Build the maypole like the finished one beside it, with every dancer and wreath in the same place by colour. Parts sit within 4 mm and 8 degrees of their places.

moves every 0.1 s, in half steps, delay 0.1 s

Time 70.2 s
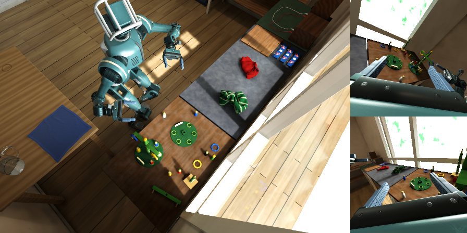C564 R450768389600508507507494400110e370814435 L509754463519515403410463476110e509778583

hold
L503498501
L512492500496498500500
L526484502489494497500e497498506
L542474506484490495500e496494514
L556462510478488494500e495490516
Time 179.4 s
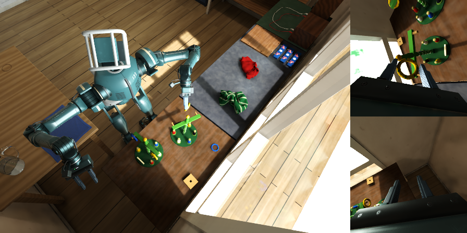C564 R420727275535575443415500448044e343727331 L525757389507571430505570572058e542749493

L456544483514542456500
L456544483514544456500
L455546484517544456500
L452548483517544456500
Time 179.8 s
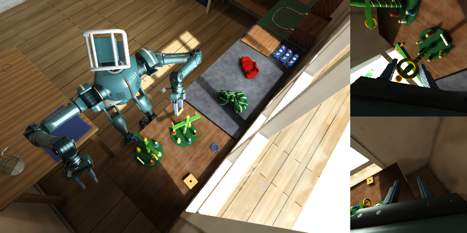C564 R420727275535575443415500448044e343727331 L515766385511575435550552569058e544749483

L455546484514540463500
L460540485513534470500
L468532488511526478500
L476524490507520485500
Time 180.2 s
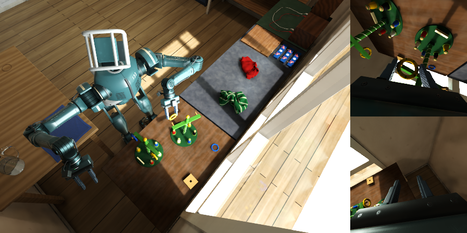C564 R420727275535575443415500448044e343727331 L506776382514579440580526553058e545751470

L486514496504510491500
hold
hold
hold
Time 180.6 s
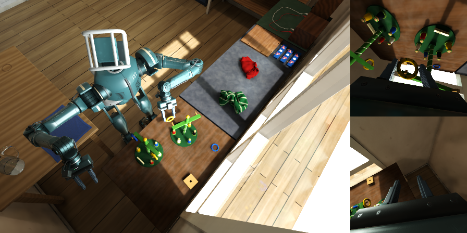C564 R420727275535575443415500448044e343727331 L502779381515580442587517547058e545751465

L509500484503500501500
L518502467504500503500
L520506462
L518506465501500502500
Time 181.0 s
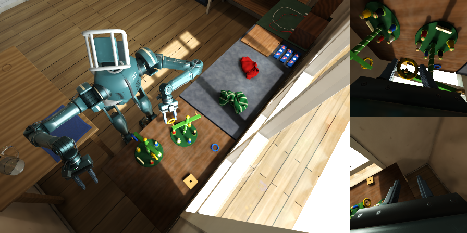C564 R420727275535575443415500448044e343727331 L505779376514581443587518547058e545751463

L514506476
L509508484e498496492
L504510491
L501510497
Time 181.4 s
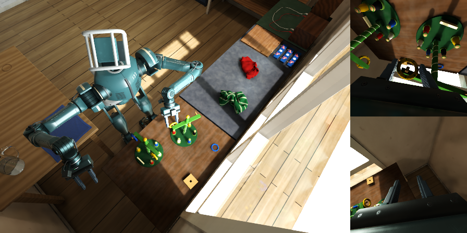C564 R420727275535575443415500448044e343727331 L507781371514581444586518547058e544752461

L501510502
L501506502
L500504500
hold
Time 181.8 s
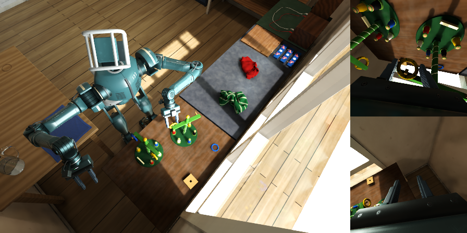C564 R420727275535575443415500448044e343727331 L507783371514581443586518547058e544752461

hold
hold
L500500500502500499524
hold
hold
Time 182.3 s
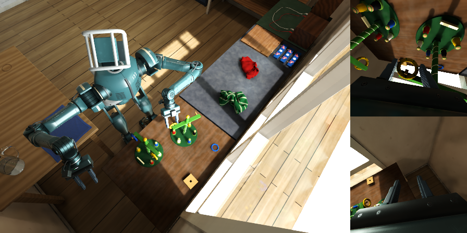C564 R420727275535575443415500448044e343727331 L507783371514581444586517547063e544752461

hold
hold
hold
L498488505
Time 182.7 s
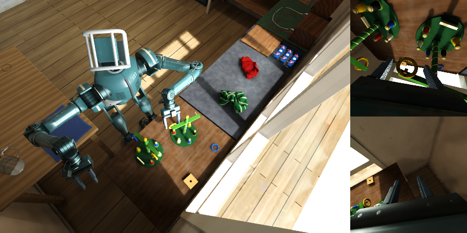C564 R420727275535575443415500448044e343727331 L507783371514582444587517547082e544752460

L496468518498500501500
L499448532497498504500
L508432548497492506500
L532438558494480515500
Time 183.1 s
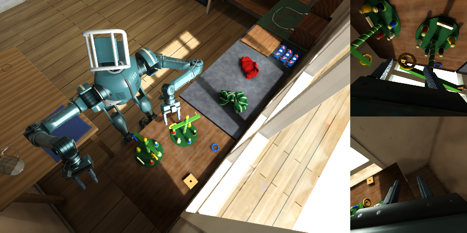C564 R420727275535575443415500448044e343727331 L507775376514581443586519548082e545749463

L567462564489462526500
L589484563484452534500
L595496562483448539500
L593500557481446540500
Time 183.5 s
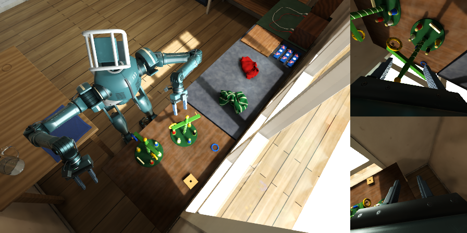C564 R420727275535575443415500448044e343727331 L519767388514579440567536564082e544748484

L591500553481446540500
L588504548483450539500
L590510540484450541500
L587520521482450542500
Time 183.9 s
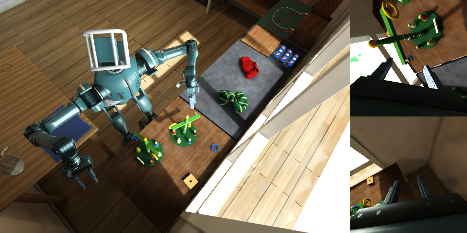C564 R420727275535575443415500448044e343727331 L542768401515575435518563576082e537749506

L583534502481450545500
L574546480483452544500
L563556461483452544500
L548560446480454543500
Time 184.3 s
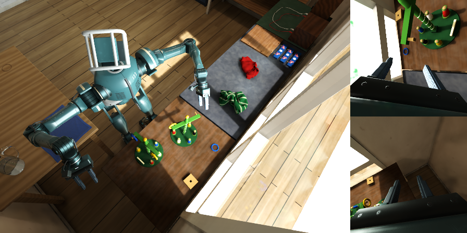C564 R420727275535575443415500448044e343727331 L557774400515571431473570566082e535751510

L539562438481454545500e521524454
L534562433482454546500e521524447
L533560432481456545500
L533564432480456547500
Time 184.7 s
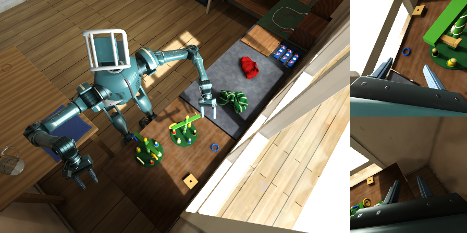C564 R420727275535575443415500448044e343727331 L568789386516566427427558536082e539756500

L534566429480456547500
L533566427480460547500
L533564427481462545500
L532560433484466541500
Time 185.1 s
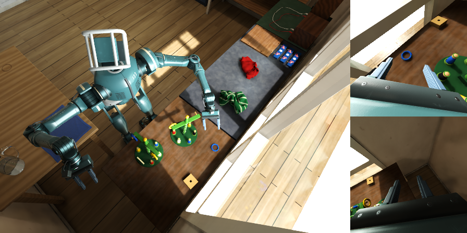C564 R420727275535575443415500448044e343727331 L575801373517562423406533506082e542765487

L526552440487472534500
L521542452489480526500
L516534462491484521500
L511522474493490513500
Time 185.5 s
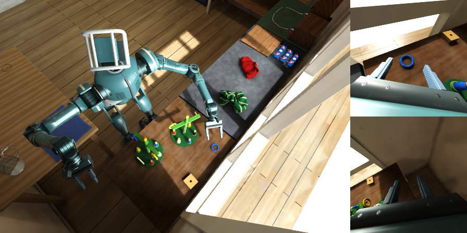C564 R420727275535575443415500448044e343727331 L582814360517558420402504482082e541773472

L504508486497496504500
hold
hold
hold
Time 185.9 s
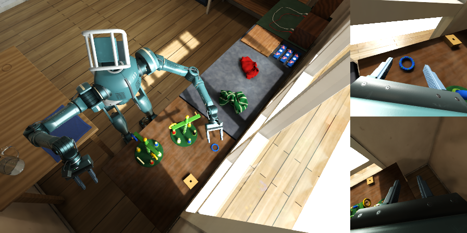C564 R420727275535575443415500448044e343727331 L583816357518557420402500478082e540775468

hold
hold
L499500498
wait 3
L503520485
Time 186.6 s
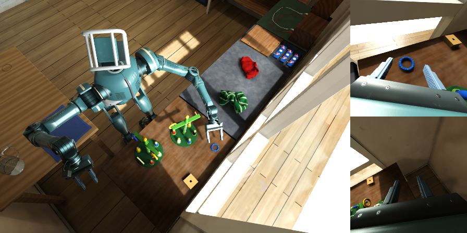C564 R420727275535575443415500448044e343727331 L583816357518557420402500478082e540775468

L506542469
L506550465
L508544468498500501500
L507532476
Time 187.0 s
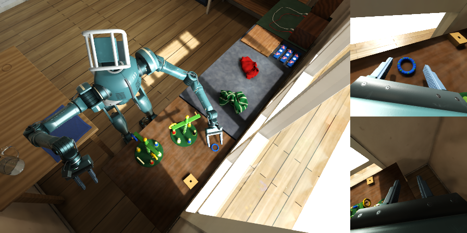C564 R420727275535575443415500448044e343727331 L584824351517557420402500479082e538779461

L505524484
L502512492
L501504497
hold
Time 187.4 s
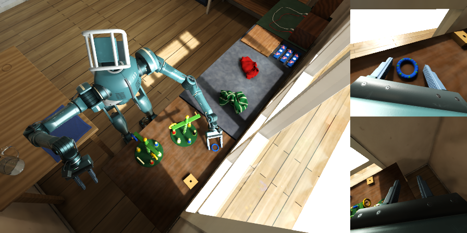C564 R420727275535575443415500448044e343727331 L585828348517557420402499479082e535782454

hold
L500500500500500500460
L500500500500500500460
L500500500500500500460
L500500500500500500460
L500500500500500500460
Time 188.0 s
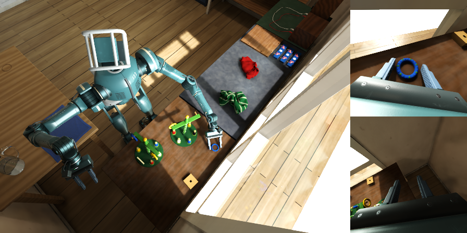C564 R420727275535575443415500448044e343727331 L585828348517557420402499479068e535782454

L500500500500500500490
L500500500500500500490
L500500500500500500490
L500490500
L500472500
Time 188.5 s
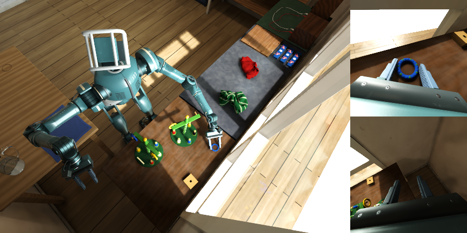C564 R420727275535575443415500448044e343727331 L585828348517557420402499479057e535782454

L503446501
L507424505503504496500
L516412516507512485500
L529408528512524468500
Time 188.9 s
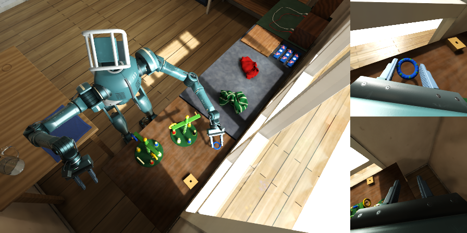C564 R420727275535575443415500448044e343727331 L586815349517557420402502481057e538776457

L537408534517534456500
L542412539519538451500
L539418542519538451500
L532422546518538454500
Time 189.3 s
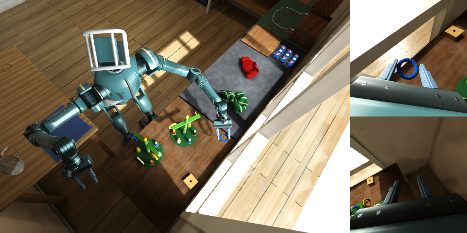C564 R420727275535575443415500448044e343727331 L593798355517561423405531503057e542766461

L518430554518540454500
L502438563520542453500
L486452569520542453500
L468468570519542455500
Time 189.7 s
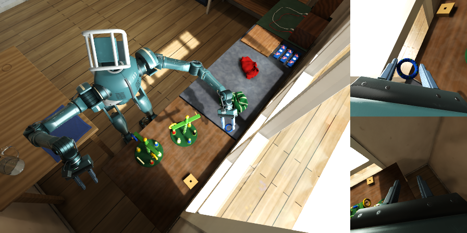C564 R420727275535575443415500448044e343727331 L597781369518566427432562539057e544759468

L456484570518542458500
L448494567520544457500
L442498566520546457500
L440502565518546458500
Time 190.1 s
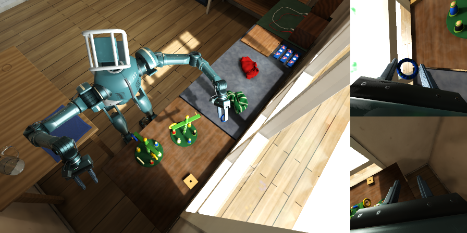C564 R420727275535575443415500448044e343727331 L587778384518570431472571565057e544756486

L442504564519546460500
L442504564519546460500
L437502564518548463500
L433502564518548463500
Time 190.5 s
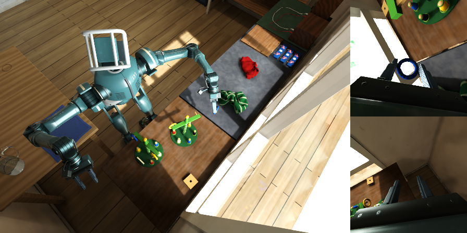C564 R420727275535575443415500448044e343727331 L574778399518574435519562576057e539753502

L427502554518548463500
L416502539518548463500
L413502516518546465500
L417502491516544471500
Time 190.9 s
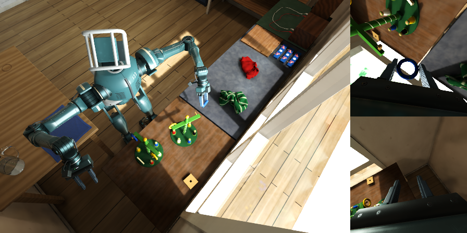C564 R420727275535575443415500448044e343727331 L557778409518577439561540568057e532749515

L430500472513538474500
L443500463511530478500
L456500465507524485500e524504457
L468500470506518490500
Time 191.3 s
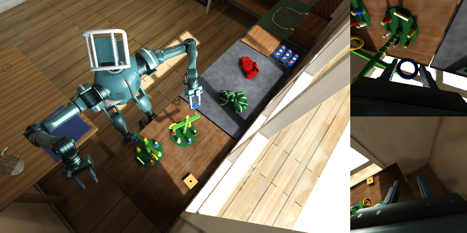C564 R420727275535575443415500448044e343727331 L543778404517580442583521552057e535751510

L480500481503510494500
L491502491503504496500
hold
hold
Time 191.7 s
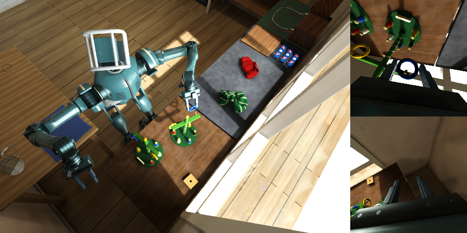C564 R420727275535575443415500448044e343727331 L539779400517581443587515547057e538751505

hold
L509504484500502500500
L518506467
L521506463500502500500
L518506467
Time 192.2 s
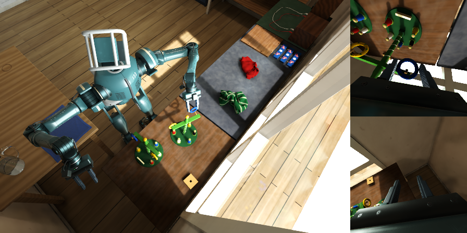C564 R420727275535575443415500448044e343727331 L541779397516581443587516546057e539752501

L513506474
L509506484
L505508493
L502510499
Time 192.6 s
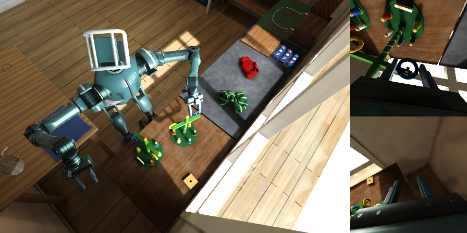C564 R420727275535575443415500448044e343727331 L544781391516581443588515546057e541753495

L500510500
L500508500
L501506502
hold
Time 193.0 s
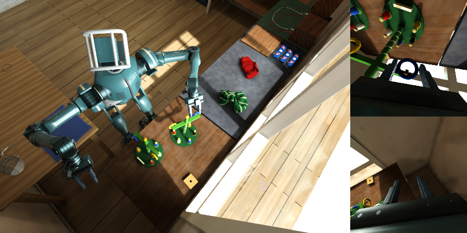C564 R420727275535575443415500448044e343727331 L544783391516580443588516546057e541754496

L503502501
hold
hold
hold
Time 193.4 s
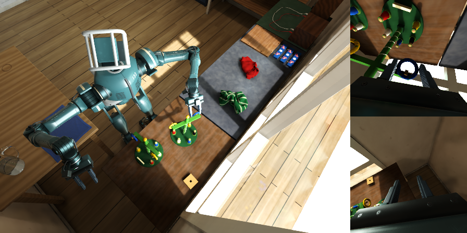C564 R420727275535575443415500448044e343727331 L545783391516580443588516546057e541754496

L500500500500500500525
hold
hold
hold
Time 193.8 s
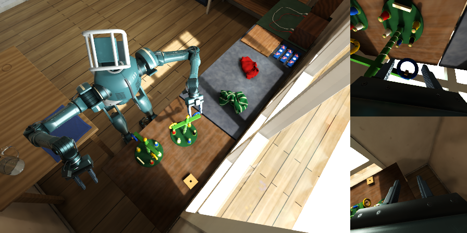C564 R420727275535575443415500448044e343727331 L545783391516580443588516546076e541754496

hold
hold
L498490505
L495470516
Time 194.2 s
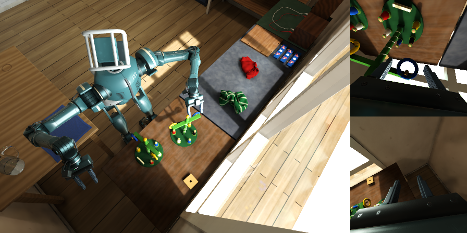C564 R420727275535575443415500448044e343727331 L545783391516581443588516546082e541754496

L493448529
L490428540
L487420543
L488416545
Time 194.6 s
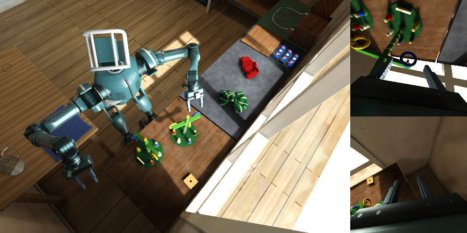C564 R420727275535575443415500448044e343727331 L543771398516580443588515546082e540751500

L489422542
L490434535
L491446530
L493454524
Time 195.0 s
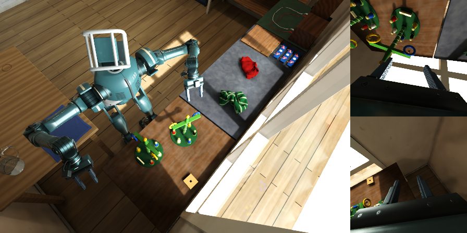C564 R420727275535575443415500448044e343727331 L540755407516580443588515546082e538747504

L497470515
L498488505
hold
hold
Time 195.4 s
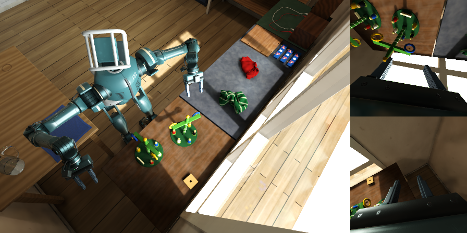C564 R420727275535575443415500448044e343727331 L540749410516581443588515546082e538745504

hold
hold
hold
hold
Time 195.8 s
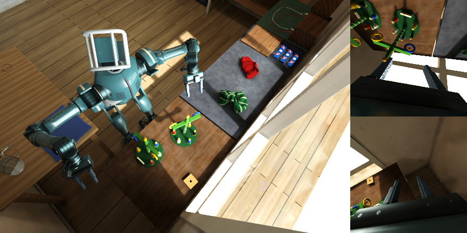C564 R420727275535575443415500448044e343727331 L540749410516581443588515546082e538745504

hold
hold
hold
hold
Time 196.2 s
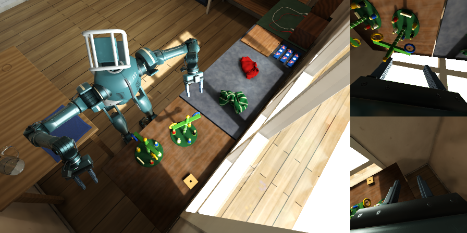C564 R420727275535575443415500448044e343727331 L540749410516581443588515546082e538745504

done
